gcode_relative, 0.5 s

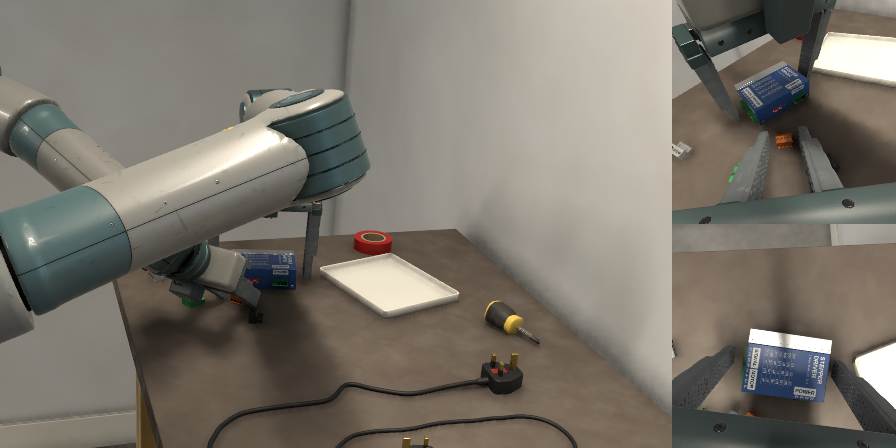R 728 -245 20, 22 14 -97, 54 -84 0, 126. L 635 -262 18, 80 4 -60, 5 -100 0, 37. Camera -452 -926 612, 84 40 -35, 45 -89 7

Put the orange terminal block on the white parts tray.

T1 G91 G1 X-9.9 Y-1.4 Z41.9 A-0.4 B0.6 C-3.6 S125.9
T2 G91 G1 X-35.5 Y-2.1 Z46.7
